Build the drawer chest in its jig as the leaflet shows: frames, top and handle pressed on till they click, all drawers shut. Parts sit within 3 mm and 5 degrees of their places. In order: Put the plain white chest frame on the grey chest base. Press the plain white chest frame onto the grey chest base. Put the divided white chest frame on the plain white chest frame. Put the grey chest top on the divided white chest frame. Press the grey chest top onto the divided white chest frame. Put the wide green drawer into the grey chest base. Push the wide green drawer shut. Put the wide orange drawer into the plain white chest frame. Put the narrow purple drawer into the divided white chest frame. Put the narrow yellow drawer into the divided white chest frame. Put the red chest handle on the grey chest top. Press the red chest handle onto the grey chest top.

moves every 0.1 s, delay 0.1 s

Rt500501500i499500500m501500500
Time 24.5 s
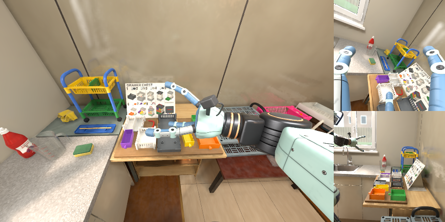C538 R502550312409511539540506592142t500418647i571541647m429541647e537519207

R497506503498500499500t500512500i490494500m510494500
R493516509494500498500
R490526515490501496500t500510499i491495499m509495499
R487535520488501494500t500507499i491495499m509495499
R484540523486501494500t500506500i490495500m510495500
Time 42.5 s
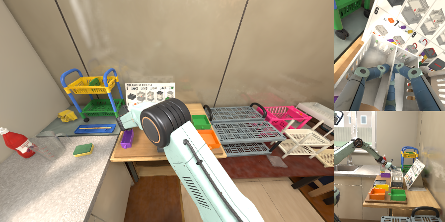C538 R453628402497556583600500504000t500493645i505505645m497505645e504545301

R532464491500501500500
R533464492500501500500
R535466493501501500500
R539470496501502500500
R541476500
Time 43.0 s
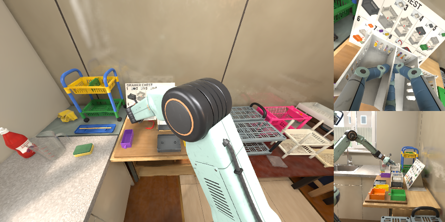C538 R470611399498555583600501502000t500493645i505505645m497505645e519529292

R545483506500502500500
R547491510501502500500
R546499514
R545503516501501500500
R539505514
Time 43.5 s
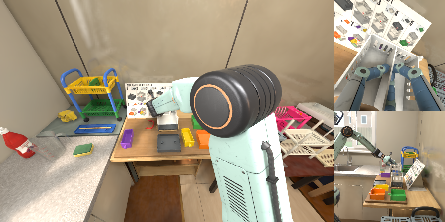C538 R497607406499554584600501500000t500493645i505505645m497505645e530523290

R532507511501502500500
R520510507
R510512504
R503508501
R501502500500500500500
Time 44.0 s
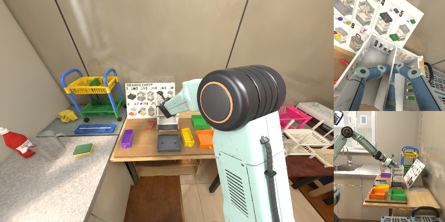C538 R505612408501554584600501499000t500493645i505505645m497505645e533525292

R500500500
hold
R499501500
R499505498
R498509497501499501500
R498511498
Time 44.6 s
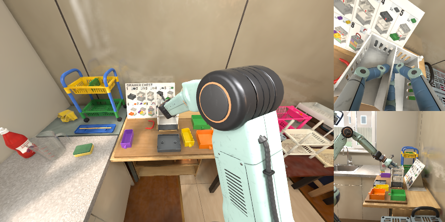C538 R504614408500553585600502499000t500493645i505505645m497505645e532525293

R499512500
R500512500
R500513500
R500516500
R500520500
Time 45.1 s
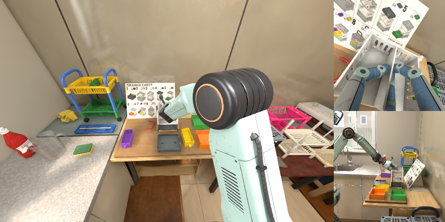C538 R504618408499551586600503499000t500493645i507504645m498505645e531527297

R499520500
hold
Rm532477458
Ri460478457
R499515501t500526481i467482470m526481471
R500508501t500510495i487493492m510492492
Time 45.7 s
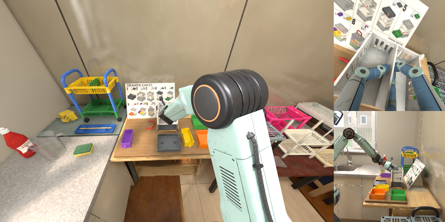C538 R504619408499551586600503499000t500493645i510504645m501505643e531527297

R500500501t500499500i500500501m499500500
R499499501t500497500i502501500m497501500
R499498501t500495500i503502500m496502500
R500489501t500491500i504502499m489503501
R500479500t500492501i504503500m486504502
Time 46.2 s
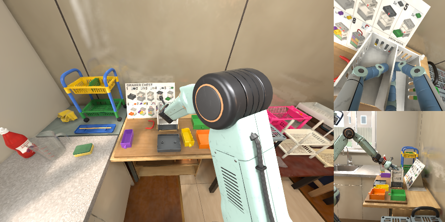C538 R504617408499553585600502499008t500488645i513507646m496508644e532526294

R500471499i504502501m486503502
R500469499t500499501m494501502
R500473500
R500483500
R500491501
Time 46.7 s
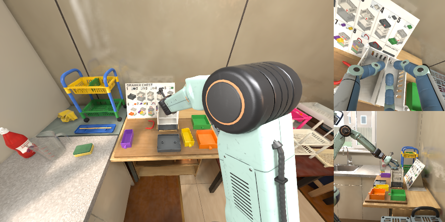C538 R504603408499553585600502500022t500481646i517509647m483510647e535522288

hold
hold
hold
R497501494500502504500t500503499i495498498m505497498
R494501488499505508500t500512494i484491491m516490491
